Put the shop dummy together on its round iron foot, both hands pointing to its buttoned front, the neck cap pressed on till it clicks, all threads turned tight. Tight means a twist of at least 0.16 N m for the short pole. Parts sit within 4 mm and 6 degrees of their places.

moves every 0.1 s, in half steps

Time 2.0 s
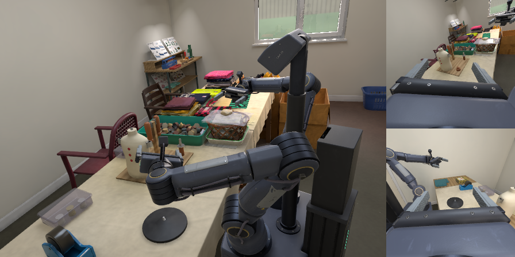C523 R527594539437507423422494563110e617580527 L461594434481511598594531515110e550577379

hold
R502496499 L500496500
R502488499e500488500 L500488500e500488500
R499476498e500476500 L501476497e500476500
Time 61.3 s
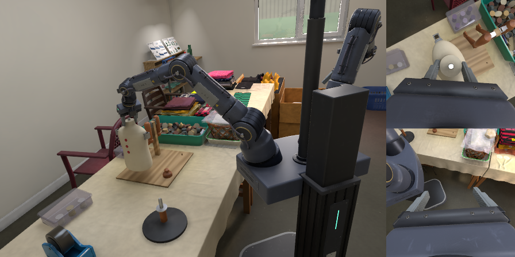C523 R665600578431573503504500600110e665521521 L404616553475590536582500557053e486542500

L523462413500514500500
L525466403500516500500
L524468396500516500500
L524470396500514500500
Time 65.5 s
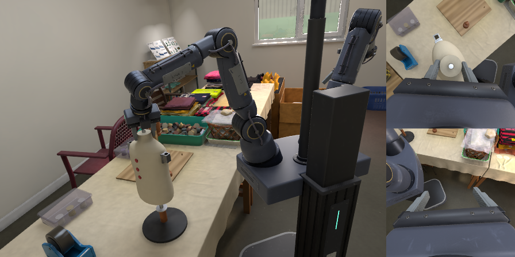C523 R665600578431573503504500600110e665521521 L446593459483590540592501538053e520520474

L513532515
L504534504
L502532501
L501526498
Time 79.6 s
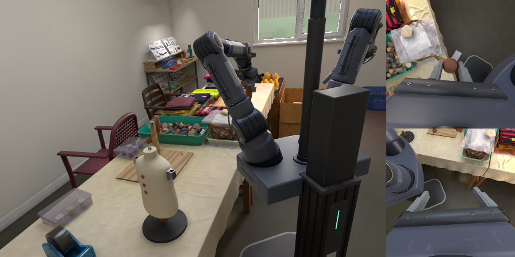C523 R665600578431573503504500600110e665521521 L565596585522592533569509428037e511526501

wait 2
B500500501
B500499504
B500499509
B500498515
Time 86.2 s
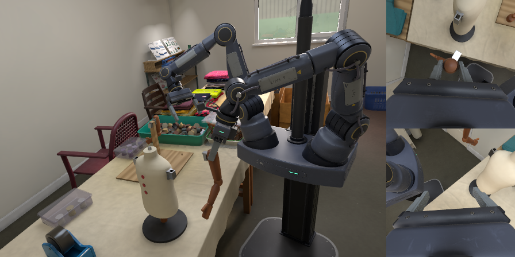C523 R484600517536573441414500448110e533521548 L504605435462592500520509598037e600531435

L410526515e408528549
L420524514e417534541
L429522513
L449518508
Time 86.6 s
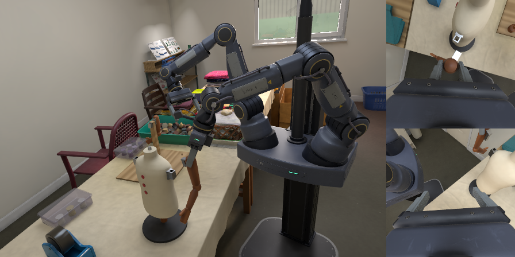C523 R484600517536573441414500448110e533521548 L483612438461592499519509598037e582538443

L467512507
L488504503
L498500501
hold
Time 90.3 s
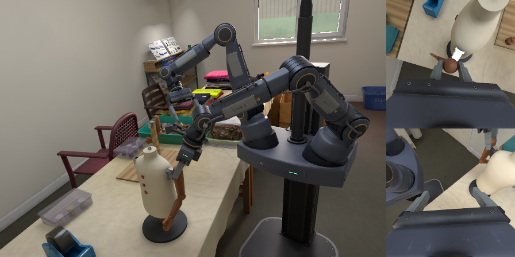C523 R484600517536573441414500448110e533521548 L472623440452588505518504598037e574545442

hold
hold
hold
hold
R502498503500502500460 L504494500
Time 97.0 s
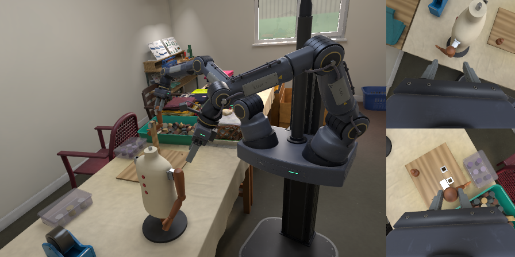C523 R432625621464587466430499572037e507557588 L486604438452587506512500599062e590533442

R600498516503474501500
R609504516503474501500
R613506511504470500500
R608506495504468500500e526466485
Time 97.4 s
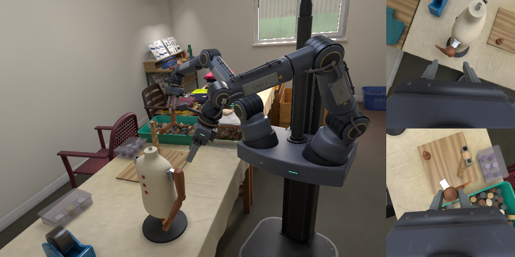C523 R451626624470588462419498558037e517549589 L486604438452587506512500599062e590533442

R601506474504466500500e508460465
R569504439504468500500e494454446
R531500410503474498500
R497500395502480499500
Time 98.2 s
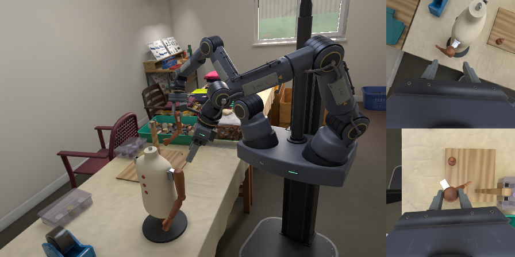C523 R461628590484590459404496528037e518533568 L486604438452587506512500599062e590533442

R465496400501492502500
R465496400500490500500
R464496398500490500500
R463496401501492502500
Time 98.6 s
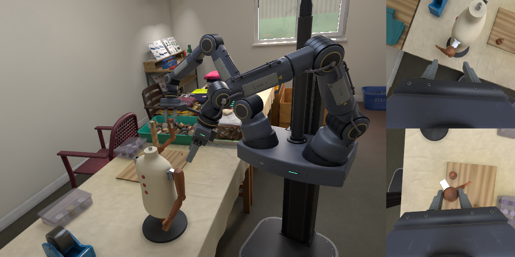C523 R453628568487590458402496521037e518530563 L486604438452587506512500599062e590533442

R462496399501492502500
R464496398501492502500
R463496397499490503500e482508497
R464494398499488503500e477514500
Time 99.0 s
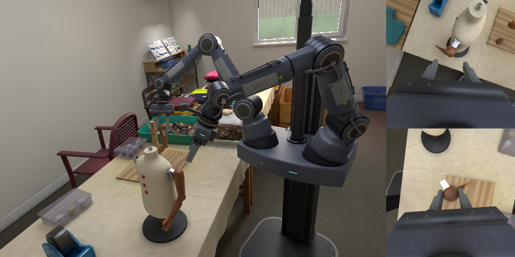C523 R445628549489590459401495515037e515531560 L486604438452587506512500599062e590533442

R462490399501488502500
R463484401501484502500
R463480404501480502500
R461474405502476503500
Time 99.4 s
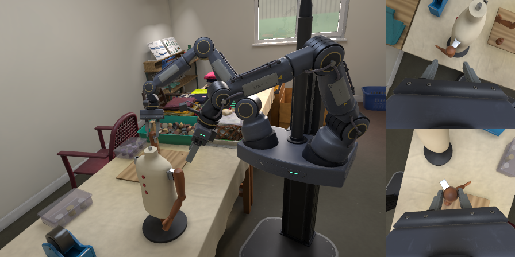C523 R436625525494591459400494502037e508535558 L486604438452587506512500599062e590533442

R460468403502472503500
R462462406502468503500
R462460411503466505500
R463458415501464506500
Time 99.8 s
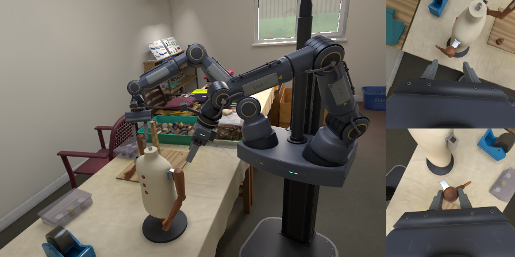C523 R427619507501592460402493482037e497541551 L486604438452587506512500599062e590533442

R465460419500466504500
R475472424500472504500
R489484430500480504500e465532460
R503496445501488502500e478522474
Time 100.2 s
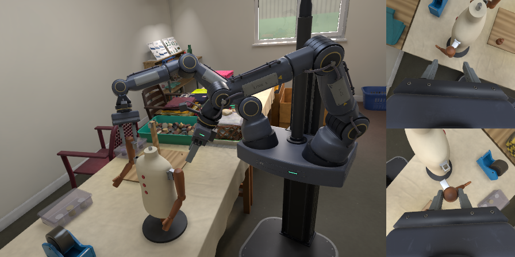C523 R420613488507592462410490458037e488549542 L486604438452587506512500599062e590533442

R510504462501494502500
R510504481
hold
hold
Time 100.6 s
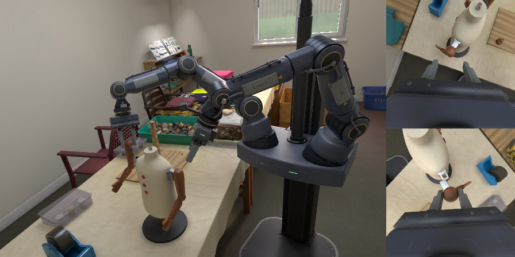C523 R421614482508593463411490456037e486550539 L486604438452587506512500599062e590532442

hold
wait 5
R509498488
R514500476
R516500472500502500500
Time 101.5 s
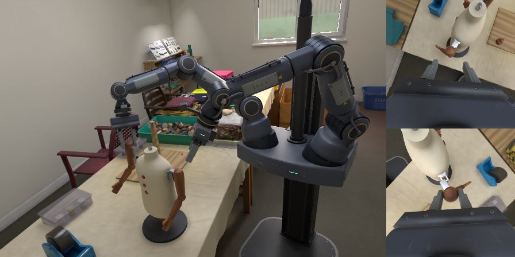C523 R422614480508593463411490456037e487550539 L486604438452587506512500599062e590532442

R515500478
R510502490
R505504497498500501500
R503506501
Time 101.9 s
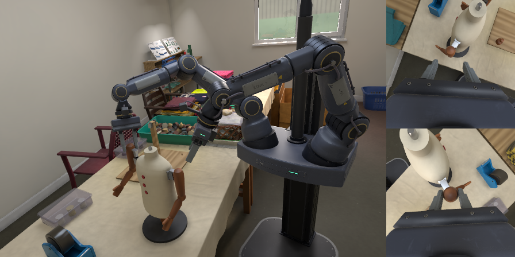C523 R424615477507592463410490457037e487549538 L486604438452587506512500599062e590532442

R503508501
R504508500499500498500
R504508500498500497500
R503508501494500494500
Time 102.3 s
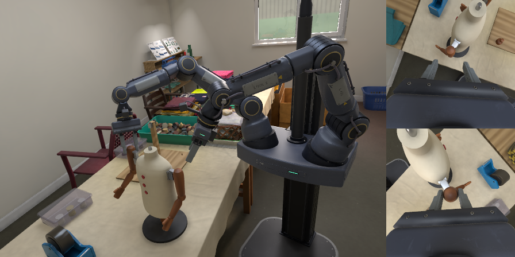C523 R424617477509592462410491457037e486550538 L486604438452587506512500599062e590532442

R501510502491500492500
R501506502493500492500
R503500501
hold
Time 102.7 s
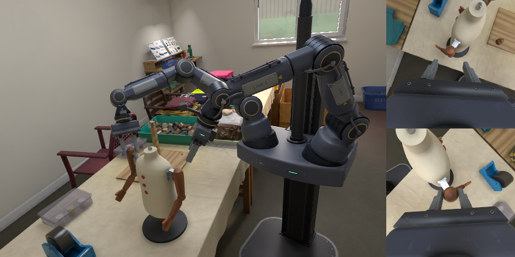C523 R423619477513590458410493457037e484553539 L486604438452587506512500599062e590532442

hold
R503504501
R503512501499500498500
R504516502498500497500
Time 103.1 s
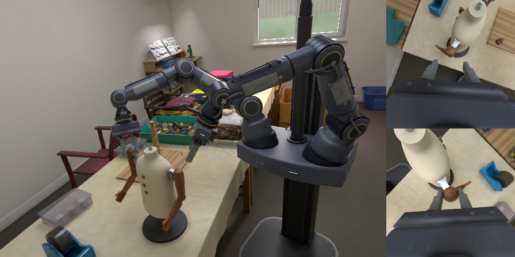C523 R424621477514590458410494457037e484554538 L486604438452587506512500599062e590532442

R504516502498500497525
hold
hold
hold
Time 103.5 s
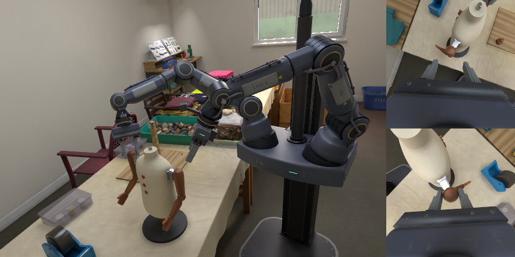C523 R424623477515589457410495457046e483555539 L486604438452587506512500599062e590532442

hold
hold
R503494501
R499478510
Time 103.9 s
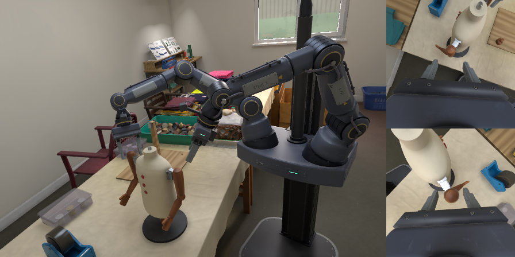C523 R424623477515589457410495457062e483555539 L486604438452587506512500599062e590532442

R496458521500502500490
R497448534500504500500
R498450540500508500500
R506476543500516500500
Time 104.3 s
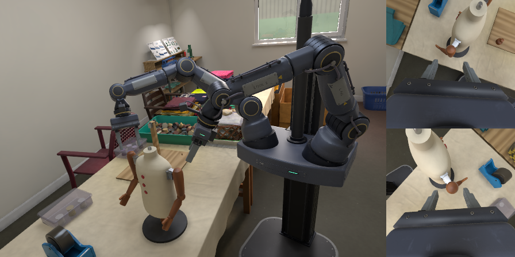C523 R422613483514589456408495460061e486552541 L486604438452587506512500599062e590532442

R513508543500524500500
R520530546500530500500
R525538550502534499500
R528542553502536499500e536474535
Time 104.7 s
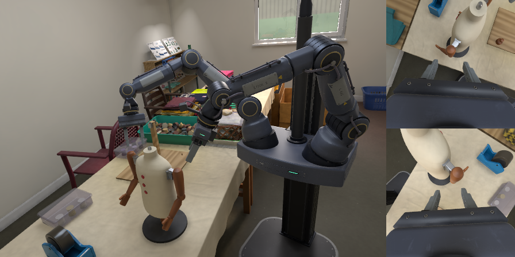C523 R426619494505589455402495481052e493544548 L486604438452587506512500599062e590532442

R526544552500536500500
R526544552499538498500
R527544554501538497500
R528544556502538499500
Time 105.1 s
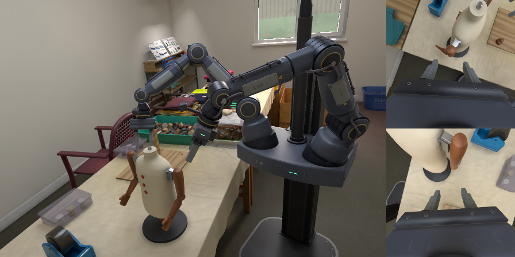C523 R431629505493589455400497509052e500539554 L486604438452587506512500599062e590533442

R528544556502538499500
R525542555500536500500
R526544557500536500500
R526544557501538497500
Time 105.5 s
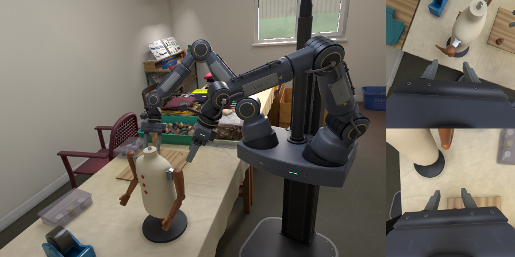C523 R436639517481589459407497536052e505536556 L486604438452587506512500599062e590533442

R528544556501538497500
R528544556500538500500
R527544554500536500500
R527546558501538497500
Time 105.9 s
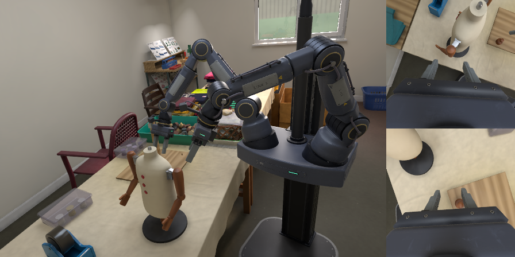C523 R441649529472590466421498561052e507536559 L486604438452587506512500599062e590533442

R526544557501536497500
R528544556500536500500
R530544556500538500500
R528542556499538498500
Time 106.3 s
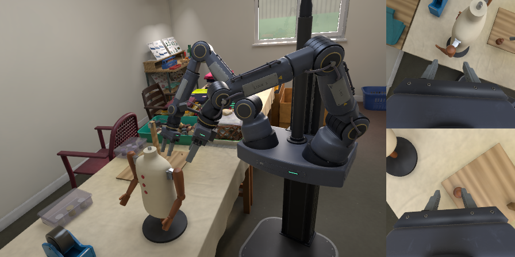C523 R447659541464590475441499581052e507539564 L486604438452587506512500599062e590533442

R525542550499534498500
R515552542500528500500
R505558529500522500500
R494550513500514500500
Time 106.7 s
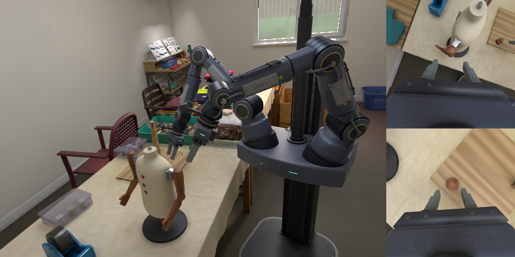C523 R449670550460590482460500591052e504547574 L486604438452587506512500599062e590533442

R491536501
R495518496
hold
hold
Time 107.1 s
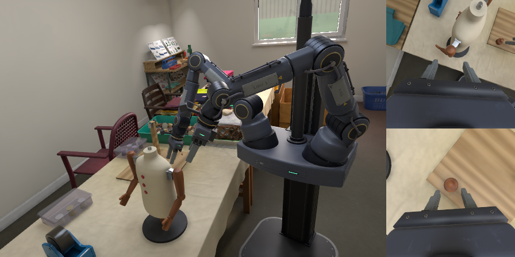C523 R448675550460590484462500592052e501552576 L486604438452587506512500599062e590533442

hold
hold
R495512499
R488526495
R484536493498500501500
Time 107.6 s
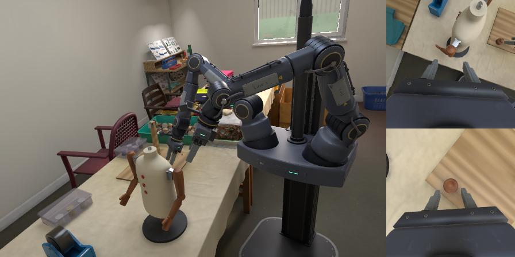C523 R446678550460590484462500592052e499555577 L486604438452587506512500599062e590533442

R482538492
R484536493
R486534492501500502460
R488528495501500502460
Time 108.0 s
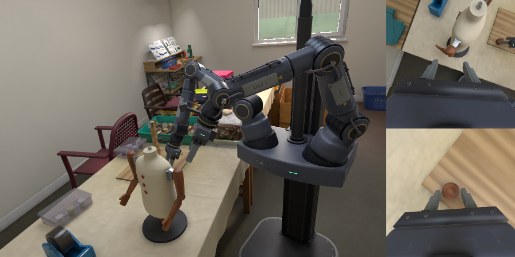C523 R442687548460590483462500592052e494564579 L486604438452587506512500599062e590533442

R491520496500500500460
R498510497
R502502499500500500460
R503498501501500502469
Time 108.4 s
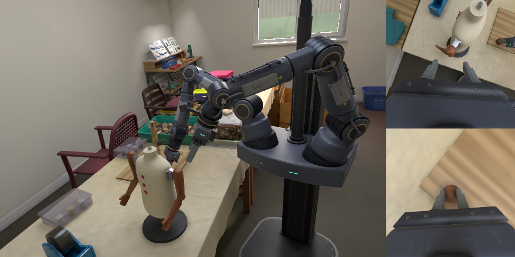C523 R441690547460590483462500592027e492567579 L486604438452587506512500599062e590533442

hold
hold
hold
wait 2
R503474501
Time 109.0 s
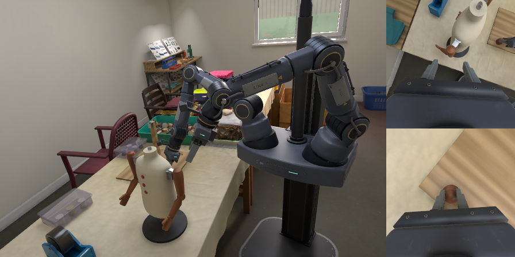C523 R441690547459590484462499592027e492567579 L486604438452587506512500599062e590533442

R503450501
R503430494500498500500
R505420485500496500500
R506412466500490500500
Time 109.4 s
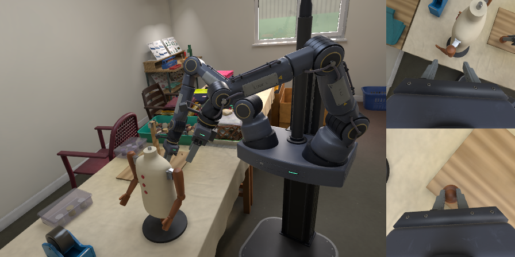C523 R441679546459590483461499592027e496553572 L486604438452587506512500599062e590533442

R509414448499484498500
R511414436499480498500e531428426
R513414430500478500500e538436434
R514416429500478500500e542442436
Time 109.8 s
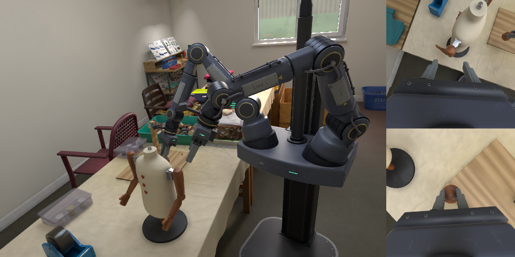C523 R443658533463590477448500585027e503537556 L486604438452587506512500599062e590533442

R513416427500478500500
R513416427500478500500
R513416427500478500500
R513416427500478500500
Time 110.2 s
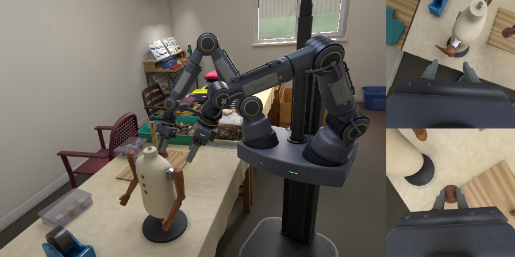C523 R445640517467590472435500576027e514528547 L486604438452587506512500599062e590533442

R515414426500478500500
R514416429498478501500
R513416427498478501500
R514414425500478500500
